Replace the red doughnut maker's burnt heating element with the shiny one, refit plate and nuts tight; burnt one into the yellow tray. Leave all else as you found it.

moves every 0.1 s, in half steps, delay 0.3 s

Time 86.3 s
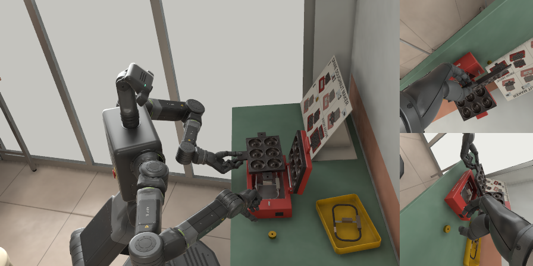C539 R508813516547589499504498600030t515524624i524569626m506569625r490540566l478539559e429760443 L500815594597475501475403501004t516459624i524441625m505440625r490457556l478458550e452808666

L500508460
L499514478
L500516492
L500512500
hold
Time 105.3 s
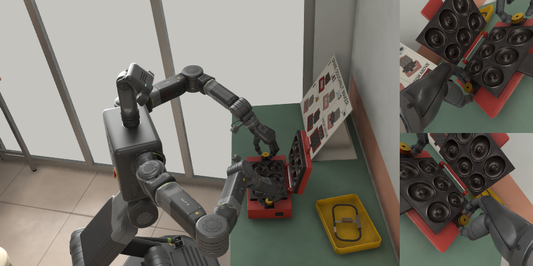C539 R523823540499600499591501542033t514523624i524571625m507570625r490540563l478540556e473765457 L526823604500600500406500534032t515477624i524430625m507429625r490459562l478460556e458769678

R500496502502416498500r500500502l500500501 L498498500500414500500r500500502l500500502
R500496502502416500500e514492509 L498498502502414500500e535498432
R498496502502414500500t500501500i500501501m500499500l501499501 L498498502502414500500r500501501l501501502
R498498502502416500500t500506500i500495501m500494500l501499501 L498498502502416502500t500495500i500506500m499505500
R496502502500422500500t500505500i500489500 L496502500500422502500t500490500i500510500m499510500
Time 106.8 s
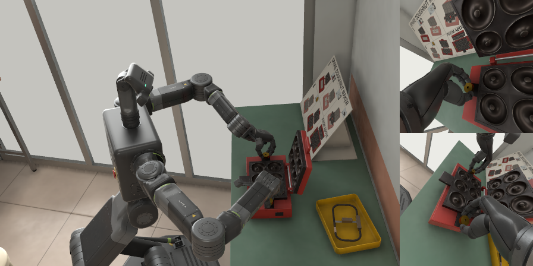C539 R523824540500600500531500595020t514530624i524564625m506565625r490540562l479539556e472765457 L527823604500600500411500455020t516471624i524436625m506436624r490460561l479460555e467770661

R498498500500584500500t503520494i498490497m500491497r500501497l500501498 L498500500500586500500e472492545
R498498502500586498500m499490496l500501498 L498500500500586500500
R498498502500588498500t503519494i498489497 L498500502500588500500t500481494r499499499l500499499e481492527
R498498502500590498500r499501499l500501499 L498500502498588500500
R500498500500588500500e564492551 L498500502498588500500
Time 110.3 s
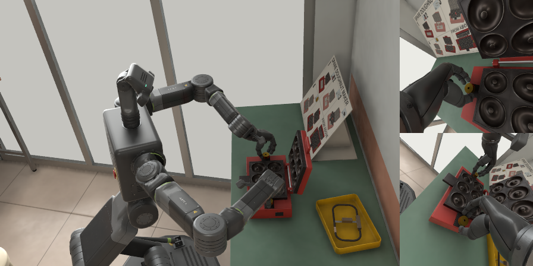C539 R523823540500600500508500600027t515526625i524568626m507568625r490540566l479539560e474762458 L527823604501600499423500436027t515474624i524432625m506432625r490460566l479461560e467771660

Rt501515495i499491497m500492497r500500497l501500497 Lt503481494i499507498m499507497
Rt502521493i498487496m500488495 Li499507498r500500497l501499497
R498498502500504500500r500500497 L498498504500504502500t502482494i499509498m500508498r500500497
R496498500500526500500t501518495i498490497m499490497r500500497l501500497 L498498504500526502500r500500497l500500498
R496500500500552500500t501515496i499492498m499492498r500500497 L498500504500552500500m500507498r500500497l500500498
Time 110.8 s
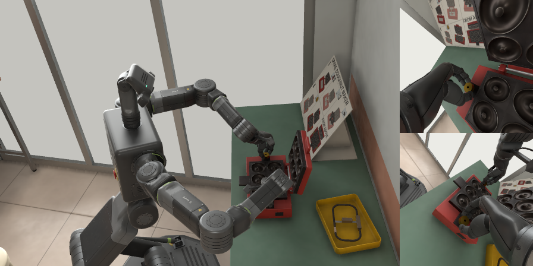C539 R523823540500600500488500599020t515529624i524564626m507564625r490540564l479539558e478763461 L527823604501600500438500422020t515470623i524435624m506435624r490460563l479461557e470772653

R498500500500572500500r500500497l500500498 L498500502500572500500l500500498e477488559
R498500500500580500500t502517495i499491497m500491496r500500497l500500498 L498500502500580500500t501481494r500499497l500499498
R498500500500582500500t503520494i498489497m500489496l500501498 L500500502500584500500
R498500500500584500500t503521493i498488496m500489495r500501498l500501498 L500500502500586500500
R498500500498584500500 L500500502500586500500t500482494r499499499l500499499e469496559
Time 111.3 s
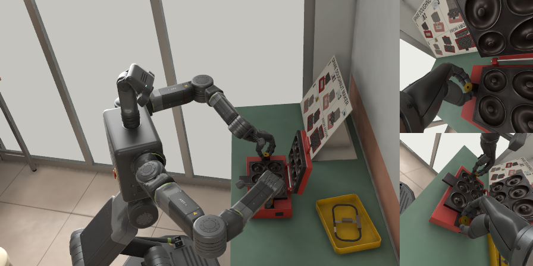C539 R523823540500600500523500597020t514529624i524563626m506564626r491540560l479539554e473763457 L527823604500600500415500447020t516470624i524435625m506436624r491460559l479460553e468771660

R498500500498584500500i498489496l500501499 L498500502500584500500
R498500500500586498500r499501499 L498500502498586500500e472486545
R498500500500586498500 L498500500498588500500r500498499
R498500500500588500500 L498500500498590500500
R498500500500590500500r500501499l500501499 L498500500500590498500
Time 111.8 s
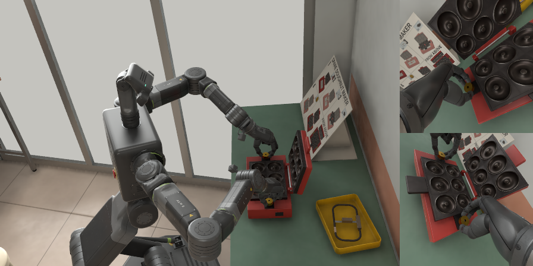C539 R523823541500600500584500554019t515529624i524563625m506564625r490541557l479541552e471764456 L527824604500600501402500521019t515470624i524435625m506436624r490458556l478458551e459769676

R498500500498590500500 L498500500500588498500
R498500500498588500500 L498500500498588500500
R498500500498592502500e574488579 L500498500498592500500e518548465
R498500500498598502500 L498500500500598500500
R498500500498602500500 L498500500500602500500
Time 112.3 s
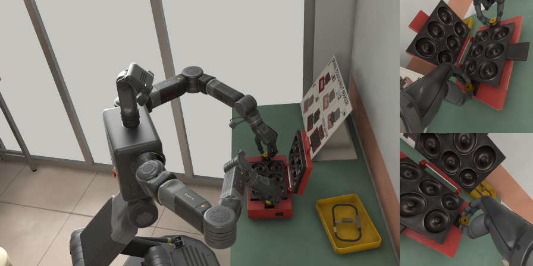C539 R523824541501600501600499491019t515529624i524563625m506564625r490542556l478542551e481762464 L527824604500600501436500577019t515470623i524435625m506436624r490457556l478458551e457771679

R496500500498594500500e552490580 L498500498500596500500
R496498500498582500500t502516495i498492497m500492497r500501500e539470570 L496498498500584502500t500487496i499507498m500505498
R496498500498554502500t501506499i499497499m500497499e522464545 L496498498500554500500t500495499i500502500m500502500
R496496500498522502500t500499500i500501500m500501500r500499500e509472524 L496496498500522500500t500501500i500499500m500499500
R496494500500478502500t500499500i500501500m500501500r500499500e492474494 L496496500500478500500i500498500m500498500
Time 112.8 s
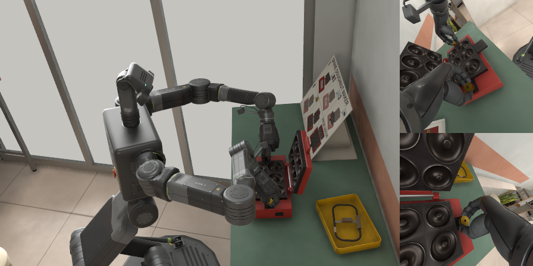C539 R523824541501600500560500420020t515529624i524563625m507563625r490542556l478542551e498759485 L527824605501600500515500599019t515470623i524435625m506436624r490457556l478458551e466778663

R496494500500442500500t500499500i500502500m500502500 L496496500500442500500t500501500i500498500m500498500
R496492500500414500500t500498500i500502500m500502500 L496492502500416500500t500501500i500497500m500497500e461494578
R496496500500404500500t500496500i500506500m500505500r500500501l500499501 L496494500500404500500t500502500i500497500e459482578
R498494502500400500500r500499504l501497503 L498494500500400500500i500499500
R498496502500406498500t500498500l500499504 L498496500498406500500t500502500i500499500m500499500r500501502l500501502
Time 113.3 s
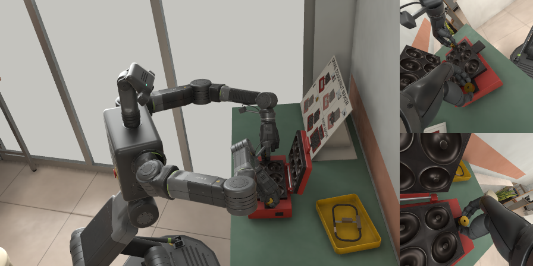C539 R523823540500600500575500434026t515526625i524566625m507566625r490542556l478542551e495754482 L527823604500600500494500600026t515473624i524433625m506433624r490457556l478458551e463778668

R498496500500412498500r500499506l500499503 L498498500498412500500t500502500i500499500m500498501r500502506l500501503
R498498500500414500500l500499505 L496498502498414500500m501498501r500501504e491482514
R498496500500412500500r500500504l501499504 L496496500498410498500r500503504l501501505
R500496500502410500500r500500502l501500504 L498498502498408498500t501501500r500502504
R500496500502410500500r500500502 L500498500500408498500i500499500l501501504
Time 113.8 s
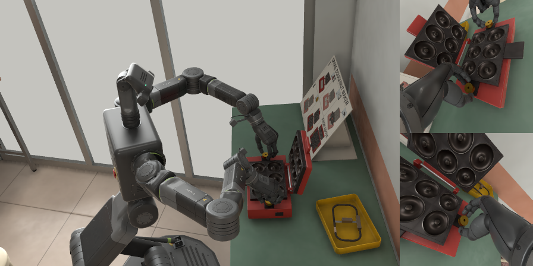C539 R523823540500600499600500507033t515522624i524571625m507570625r490540563l478539556e480758463 L527823604500600501426499567031t514476624i524430625m506430625r490458560l478459554e457771679

R500498500502414500500 L500498500500414500500r500500502l500500502
R500498502502416500500 L500498500500416500500r500500502l500500501
R500496502502420500500 L498498502500418500500
R500494502502420500500 L498498502500418500500r500499501
R498496500502420498500 L498498502500418500500m500499500e533500434
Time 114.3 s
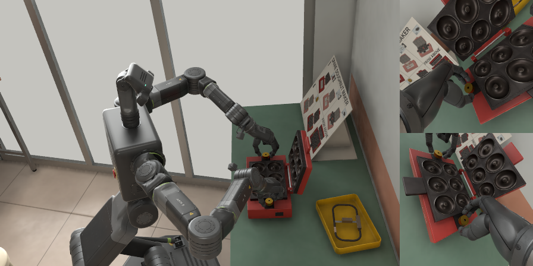C539 R523823540500600499575501567033t515522624i524571625m507570625r490540566l479539560e470762455 L527823604500600500400500507032t515477624i524429625m507430625r490461564l479461559e459770675

R498498502500420498500t500502500i500499500m500498500 L498498502500420502500m500501500
R498500502500422500500t500508500i500493500m500493500 L498500500500422502500t500494500i500506500m500507500
R498502502500426500500t500506500i500494500m500495500 L496504500500426502500t500493500i500508500
R498502502502446500500t501508498i499497499m500497499r500500499l500500499 L496504500502448502500t500496500i499502500m500502499
Rt501514496i499495498m499494497r500500497l500500497 L496502502502474500500t501490498i499502499m499503498r500500497l500500498
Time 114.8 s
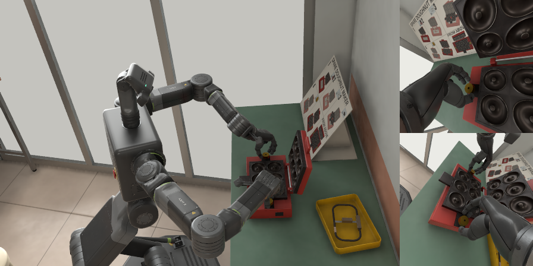C539 R523823540501600499517500598031t515524624i524570625m507569625r490540566l479539560e472762457 L527823604501600499418500443032t515476624i524429625m507430625r490460566l479460559e467771662

R496500502500514500500t501521493i499491497m499491496 L496500502500514500500t502482495i499505498m499507497e498492508
R496500502498548500500r500500497l501500497 L496500502500548500500t502481494i499507498m500508497r500500497l501500497
R496498502498572500500t501517495i499493498m500493498r500500497 L498498504500572500500t502481494i499509498m500510497r500500497
R498498502500580500500t502514496i499494499m500494498l501501498 L500498504500580500500r500500497l501499498
R498498502502582500500t503517495i499493499m500492498r500500497l500500498 L500498502500584500500r500500497l500500498e471492567
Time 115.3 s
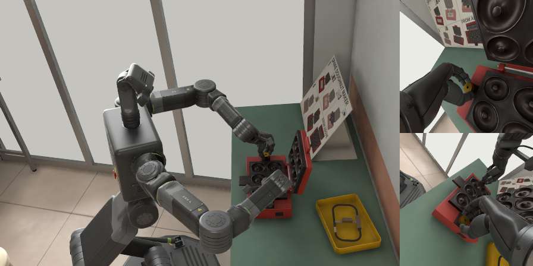C539 R523824540500600500496500600020t515530624i524565624m506565624r490540563l479539557e477762461 L527824604500600500432500426020t515470624i524435624m506435624r490460563l479460557e469773653

R498500502500584500500t503519494i498492498m500491497l500500498 L500500502500586500500r500500497l500500498
R498500502500584500500r500501497l500500498 L498500502500584500500m500508497l500500498
R498500502500584500500t503520493i498491497m500490496l500501498 L498500502500584500500e468500553
R498500500500584498500t503520494 L498500500500586500500r500499498l500499498e472488545
R498498500500588500500r499501499l500501499 L498500500498588500500
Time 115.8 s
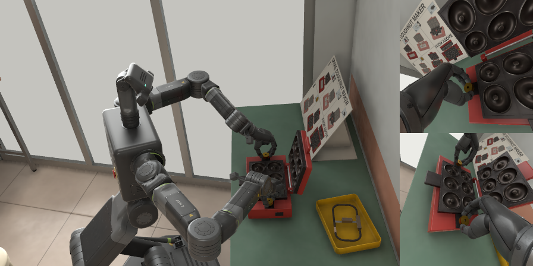C539 R523824540500600500558500581020t514530624i524564625m506565625r491540559l479540554e470763455 L527824604500600500401500484019t516470624i524436625m506436625r490460559l479460554e463771668

R500498500500588500500 L498500500498588500500
R500500500500590500500 L498500500498590500500t500482494r499499499l500499499
R500500500500588500500m499490497r500501499l500501499 L498498500498588498500
R498498500500588500500 L498500500498588500500
R498498500498590500500 L498498500500590500500t500482494r500498500
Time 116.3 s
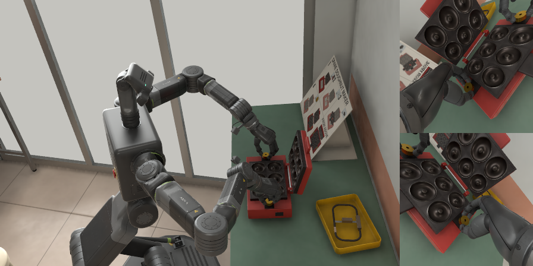C539 R523824541500600500597500524020t514530624i523564625m506565624r490541557l478541552e475763458 L527824604499600501415499552019t516470624i524435625m506436625r491459557l478459552e457770678

R498500500498596500500 L498500500500596500500e526542451
R498500500498602500500t502519494i499492498m500492497r500501500 L498500500500602498500
R498500500500598502500t502521493i499491498m500491497e554494580 L496500500500598500500
R498500500500586502500t502518494i499492498m500493497e539476568 L496498500500586500500t499484495i499507498m500507498
R498498498500558502500t501507498i499497499m500497499e522468547 L496498498500558500500t500493498i499503499m500503499
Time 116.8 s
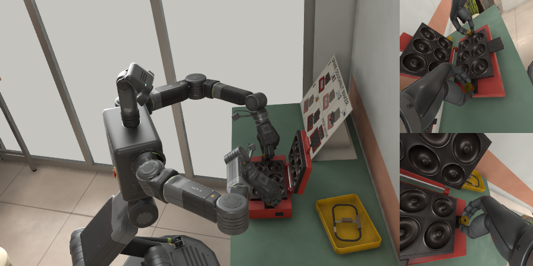C539 R523824541501600500582499442020t515530624i523564625m506564625r490542556l478542551e494761478 L527824605500600500483500599019t516470624i524435625m506436625r490457556l478458551e461779670

R498496498498528500500t500499500i500501500m499500500r500499500e511474528 L496496498500528500500t501500500i500499500m500499500
R496496500500486500500i500502500m500501500e496476500 L496496500502486500500t501501500i500498500
R496496500500448500500t500499500i500502500m500502500 L496496500502448500500t500501500i500498500m500498500
R496492500500418500500t500499500i500503500m500503500e466486445 L498494502502420498500t500501500i500497500m500497500
R496494500500404500500t500497500i500504500m500504500e453506424 L496494502500404498500t500502500i500497500m500496500e457494580
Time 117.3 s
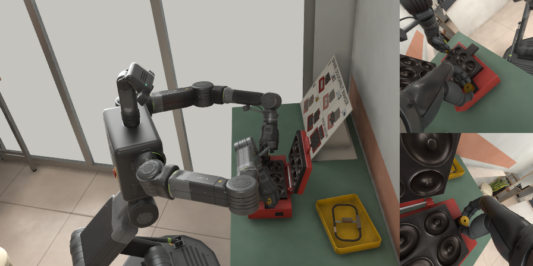C539 R523824540501600500551500414023t514527624i524565625m505564625r490542556l478542551e499757488 L527824604500600499525501597023t516473624i524435625m506435625r490457556l478458551e467778659

R498494502500400500500t500497500i500502500 L498494502500400498500
R498494500500404500500i500501500m500503500r500499502l500499501 L498492502498404498500t500502500r500501502l500501501
R498498500500408500500i500501500m501502500r500499506l501498505 L496500500498410500500i500499500m500499500r500502506l501503503
R500498502500410498500r500499505l500499504 L498498500498410500500t500502500r500501504l500501504e491480516
R500498502502408498500i500501500l500499503 L498498500498408500500m500499500r500503504l500501503
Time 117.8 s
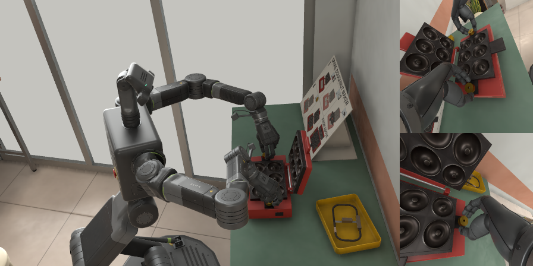C539 R523823540500600500595500467030t514524624i524569625m505569625r490542556l478542551e490755474 L527823604500600501456500590029t516475624i524431625m506431625r490457556l478458551e459777675

R498498500502408500500i500501500r500500502l500500502 L498496502498408500500r500502504l500499504
R498496500502410500500 L498496502500410500500i500499500r500501504
R498496500500414500500r500500502l500500502 L500498500500412500500r500499503
R500496502502418500500r500500502e479502485 L500498500500416500500l500500501
R500496502502420500500l500500502 L500498502500418500500
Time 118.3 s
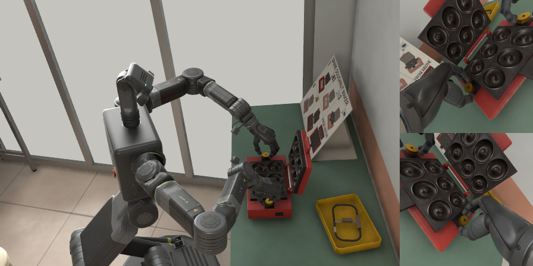C539 R523823540500600499591501542033t514523624i524570625m506571625r490541562l478540556e474761458 L527823604500600500407500536032t515477624i524430625m506429625r490461564l478460557e457773678

R500496502502420498500r500500502 L498498502500418500500l500501501
R498498500500420498500 L496500500500420500500e535502434
R500496502500418500500t501501500m500499500l501499501 L496500500500418500500l501501501
R498498502500420500500t501505500i500494500m500494500 L498500502502422502500t500494500i500505500m500506500
R498500502502426500500i500490500m500490500 L498502502502426502500t500490500i500510500m500510500
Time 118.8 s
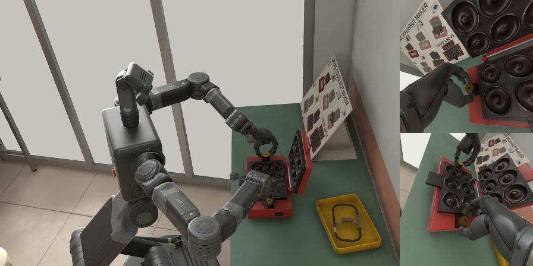C539 R523823540500600499544500590033t514523624i524571625m506571625r490541565l478540559e470762455 L527823604500600499405500468033t515477624i524429625m506429625r490460566l478460559e463773668

R496502502502446500500t500505500i500493500m500495500 L496504500500446502500t500496500i500501500m500501500
R496500502500472500500t500504500i500501500m500501500 L496502500500472500500t501491497i499501499m500501498r500500498l500500498
Rt500506499i499498499m500498499 Lt502484495i499504498m500505497r500500497
Rt501513496i499493498m500493497r500500498l500500498 Lt502482494i499507498m500507497r500500497l501500497
Rt502520493i499489497m499488496r500500497 Lt502482494i499508498m500508497r500500497
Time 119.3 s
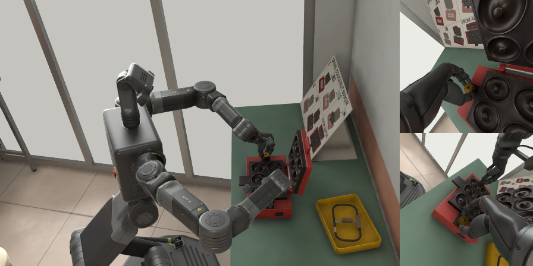C539 R523823541500600501489500599022t515527625i524564626m506564625r490541566l479539560e477762461 L527823604500600499437500422023t515473624i524434625m506434625r490460566l479461559e469775653

R498500502500508500500t502520493l501500497 L498498502500508500500i499508498r500500497l501499498e500490504
R498500500500532500500t502520493i498490497m500489496r500500497 L498498502500532500500t502482495r500500497l500500498
R498500500500558500500l501501497 L498498504500558500500r500500497l500500498
R498500500500574500500i498490497r499500497 L498498504500574500500l500500498
R498500500500580500500r499500497l500500498 L500500502500580500500m499507498r500499497l500499498
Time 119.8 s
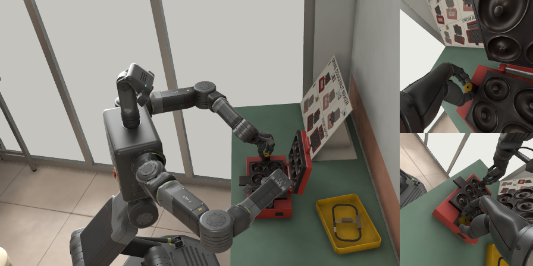C539 R523824540500600500491500600019t515529624i524563625m506563625r491540563l479539557e478762461 L527824604500600500436500423020t515470623i524435624m506435624r490460561l479460555e469775653

R498500500500582500500l500500498 L500500502500584500500e471492565
R496500500500582500500r500501497l500500498 L500500502500584500500
R496500500500584500500 L498498502500584500500r499499499l500499499
R498500500500584500500t502520494l500501499 L498498502500584500500e470496549
R498500500500586500500 L498500502500588498500e472486543
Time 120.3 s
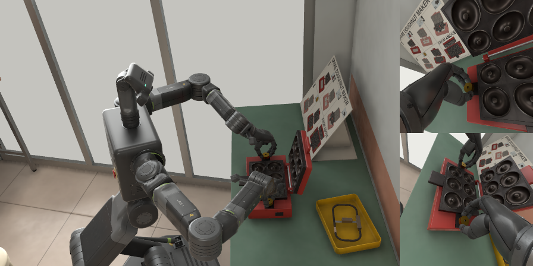C539 R523824540500600500551500586019t515529624i524563625m507564625r490540559l479540553e470763455 L527824604500600500403500475020t516470624i524435624m505436624r490459557l479460552e464773666

R498500500498588498500r500501499l500501499 L500500500498590498500t500482494r500499499
R498500500498590498500 L500500500498590500500
R498500500498590500500 L500500500498588500500
R498500500500588500500 L498498500500588500500
R498500500500588500500 L498498500498588500500
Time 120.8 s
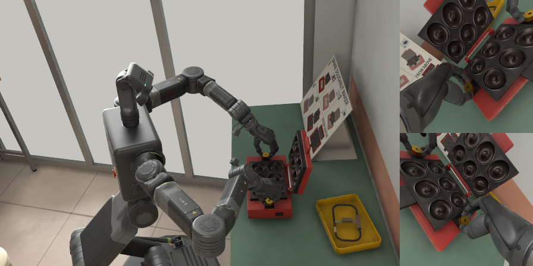C539 R523824541501600500597499525020t515529624i524563625m507564625r490542556l478541551e476762459 L527824604500600500414499551019t516470624i524435624m505436624r490458556l478459551e457771679

R498500500500592500500 L498498500498592500500
R498500500498596502500 L498500500498596500500e530544445
R498500500498598502500e562498585 L498500498500600498500
R496500500498592502500e549486576 L498500498500594498500t499483494m501507497r500499500
R496500500500578500500t502515496i499493498m499492497r500501500e535472565 L496498498500580500500t499488496i499506498m501505498
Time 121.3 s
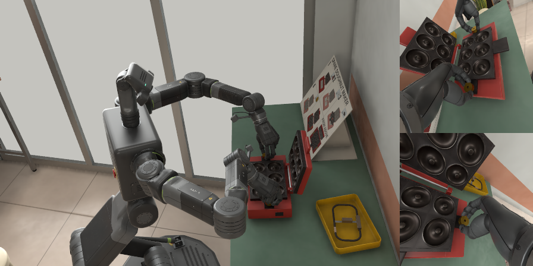C539 R523824541501600501591499459020t515529624i524563625m507564625r490542556l478541551e489762471 L527824605500600500464500593019t516470624i524435624m505436624r490458556l478459551e459776676

R496498500500550500500t501504499i500498499m500498499e520472543 L496498498500550500500t500496499i500502500m500502500r500500499
R496498500500516502500t500499500i500501500m500501500r500499500e507474522 L496496498502516500500t501500500i500499500m499500500r500501500
R496496500498474502500t500499500i500502500m500501500r500499500e491474488 L496496500502472498500t501500500i500498500m499498500
R496494500498438502500t500499500i500502500m500502500 L496494502502438500500t500501500i500497500m500497500
R496492500500412500500t500498500i500502500m500503500 L496494502500412500500i500497500m500497500
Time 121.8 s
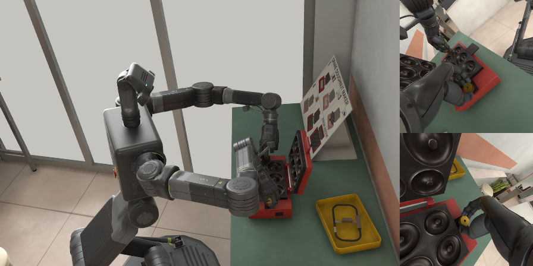C539 R523824541501600500551500414022t515527624i524564625m507565625r490542556l478541551e499757488 L527824604500600499525501597022t515472624i524435625m505436624r490458556l478459551e467779659

R496496500500400500500t500496500i500505500m500506500r500500502l500499501 L498496500500400500500t501501500i500497500m500497500
R498496500500398500500i499505500m500504500r500500504l500499503 L498496500500398498500i500499500m500499500
R500496502500404498500t500498500r500499503 L498494500498404498500t500502500i500501500m500499500r500500501l500500501e472470549
R500496502500410498500r500499506l501499506 L498496502498410498500i500501500e481476531
R498496502502410500500 L498498502498410500500t500502500r500501502l500501501
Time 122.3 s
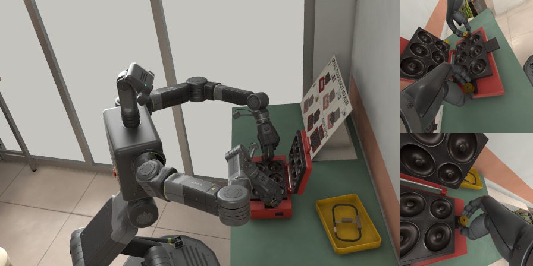C539 R523823540500600500591500458031t515524624i524569625m506570625r490541558l478540552e492755477 L527823604500600501466499594027t515474624i524431624m505432624r490458556l478459551e460779672

R498496500502408500500r500500504 L498498500498408500500t500502500i500498501m501499501l500500503
R498498500502408500500l500500502 L498498500498408500500m501498501r500501506l501502505
R500496500500412500500r500500502 L498496500500410498500l500501503
R500496502500416500500 L500496502500414498500r500500503l500500502
R500496502502418500500 L500498502500418500500r500500502l500500502
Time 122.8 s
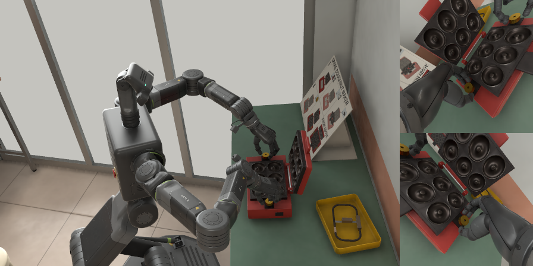C539 R523823540500600499594500533033t515523624i523571625m506571625r490540565l479539558e476760460 L527823604500600500410500544031t515476624i524430625m506430625r490459559l478459554e457774679

R500496502502420500500 L498500502500418500500r500500502
R500496500502420500500 L498498500500418500500e535498436
R500496500502420498500 L498498500500418500500r500500502l501500501
R498498502502418500500t500503500i500498500m500497500 L498498500500420502500t500498500i500504500m500503500l501500501
R498500502500422500500t500509500i500492500m500491500 L496502500500422502500t500492500i500505500m500509500
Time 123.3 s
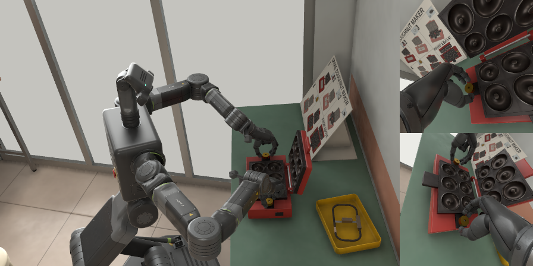C539 R523823540500600499551501586033t515523624i523571625m506571625r490540566l479539559e470763455 L527823604501600499403501476032t515477624i524430625m506429625r490460565l478460558e462775670

R496502502500430500500t500502500i500499500m500499500 L496504500500432502500t500490500i500505500m500505500e523496435
R496502502500454500500t501507499i500497500m500497499r500500499l500500499 L496504502502456502500t500497500i500505500m500505500e514484457
R496502502500484500500t501514496i499495498m500494497r500500497l500500497 L498500502502484500500t500503500i500503500m500501500
R498500502500526500500t502521493i499490497m499490496l501500497 L496500502500524500500t502492498i499503499m500505498r500500499e495484518
R496498502500558498500r500500497 L496500502500556500500t503483495i499505498m500507497r500500497l500500497
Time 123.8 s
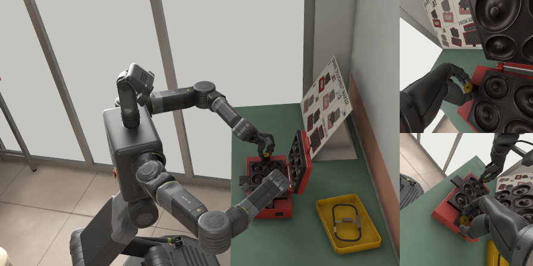C539 R523824540500600500491500600025t515527624i523567625m506567625r490540566l479539559e477762460 L527824604500600499435500424022t515472625i524435626m506435626r490460566l479461559e469776655

R496498502500576498500m500491497r499500497l501501498 L496500502500576500500
R498498502500580500500t502516496i499494499m500493498l500500498 L498498502500582500500t500485496i499507498m500507497r500500497
R498498502500582500500t503519494i499492498m500491497r500500497l500500498 L498498502500584500500t499484496i499508498m500508497r500500497l501499498
R498498502500582500500l500500498 L498498502500582500500t499482494i499509497m500509496l501499498
R498498502500582498500r500501497l500501498 L498498502500582500500t500479493i498510497m499510496r500500497l500499498
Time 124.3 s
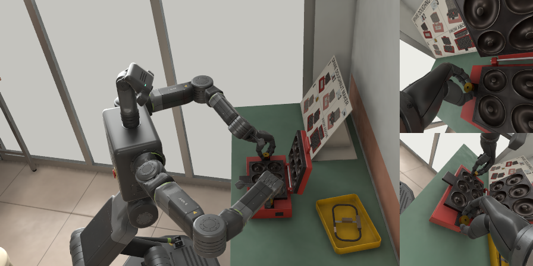C539 R523824540500600500524500597020t514530624i524565624m506565624r490540562l479540556e473763457 L527824604500600500414500449020t517471624i524435625m506436625r490460563l479460557e467772660

R498498502500582500500l500501498 L498498500498582500500l500500498
R498498502500584498500 L498498500498582500500t500480493r500500497l500500498
R498498502500588498500r500501498l500501499 L498498502498586500500l500500498
R500498502500592498500 L498498502500590500500
R500498500500592500500 L498498502500592500500t499480494r499499499l500499499
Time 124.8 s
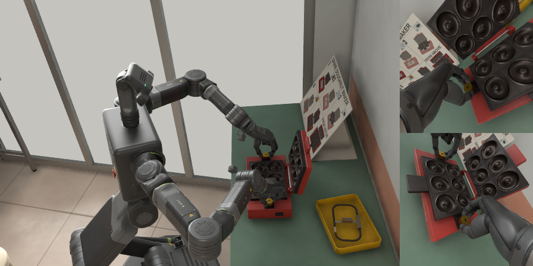C539 R523824540500600499580501560020t514530624i524565625m506565625r490541558l478540552e470763455 L527824604500600500401500515019t516470624i523436625m505436625r491460559l479459553e460773674

R500498500500592500500r500501499l500501499 L498498502500590500500
R500498500500592500500 L498498502500590500500
R500498500500594500500e572492579 L498498500500592500500m501510496r500499499
R500498500498598500500 L498498500500598500500e532536443
R500498500498600500500 L498498500498600500500
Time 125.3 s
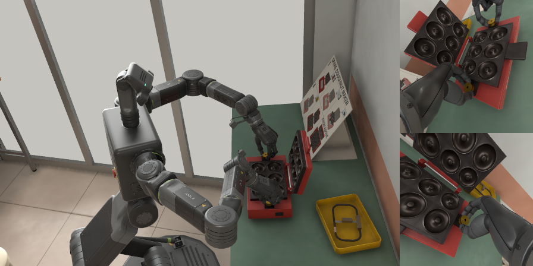C539 R523824541500600501599500490020t515530624i524565625m506565625r490542556l478542551e482762464 L527824604500600500437499578019t516470624i523436625m505436625r490459557l478458551e457775678

R498498500498594502500e549490576 L498500500498594500500
R498498498498580502500t502514496i499495499m500494498e535470563 L496498500500580498500t499486496i499507498m500507498r500499499
R498496498498550502500t501504499i500499499m500498499 L496496500502550498500t500496499i500502499m500502499r500499500
R498496498498516500500t500499500i500501500m500501500e507472520 L496496500502516498500t500501500i500499500m500499500r500501500
R496496500498474500500t501499500i500502500e491472488 L498496500500474500500i500498500m500499500r500501500
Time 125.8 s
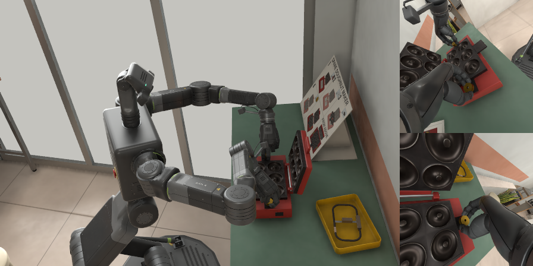C539 R523824541501600501563500423020t514530624i524564625m506565625r490543556l478542551e497761482 L527824604499600499510501599019t515470624i523436625m506436625r490458556l478458551e464781665

R496494500498440500500t501499500i500503500m500502500 L498494502500438500500t500501500i500498500m500498500
R496492500500412502500t500499500i500503500m500503500 L498494502500412500500t500501500i500497500m500497500
R496496500500400502500t500498500i500503500m500504500 L496496500500400500500t500505500i500495500m500495500r500500502l500501501
R498494500500398500500i500501500m500502500 L498494500500398498500t500504500i500496500
R498496500500402500500t500497500i500501500m500502500r500500503l500498503 L498494500498402498500i500498500r500501505l500502505
